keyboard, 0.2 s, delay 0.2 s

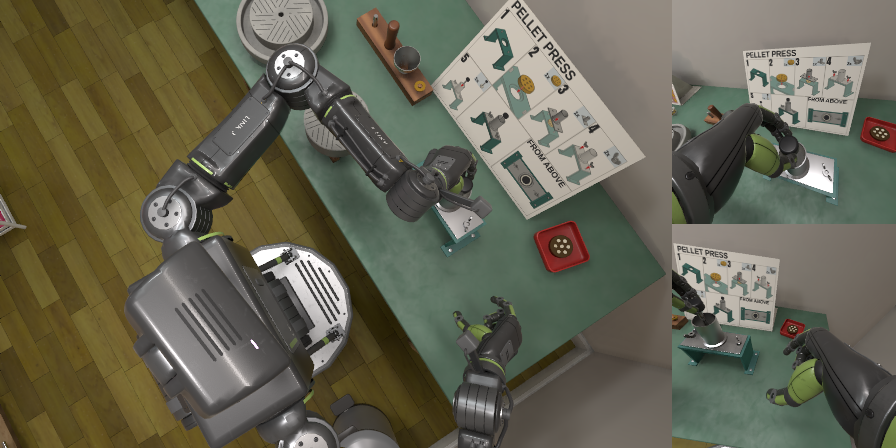R 271 873 -37, -18 87 46, 93 0 37, 41, tips 15 8 125, 15 85 125, 6 43 74, -10 40 66, -22 39 60. L 248 858 206, 39 91 -16, -38 0 -92, 24, tips 16 -26 124, 24 -66 125, 7 -65 125, -10 -43 56, -21 -42 51. Base. Camera 1106, 0 99 14, 100 0 0

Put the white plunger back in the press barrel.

L> f3 x15
